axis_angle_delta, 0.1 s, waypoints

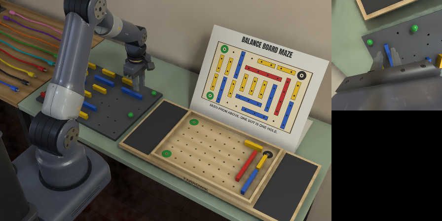R 523 57 85, -1 -1 -100, -100 1 1, 26. Base. Camera -458 -754 1130, 60 42 -68, 56 -83 -2

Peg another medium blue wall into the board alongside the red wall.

position: 0.2 3.9 -1.9; rotation: 0.60 0.52 0.61 0.4
base: 0.0 0.0 0.0
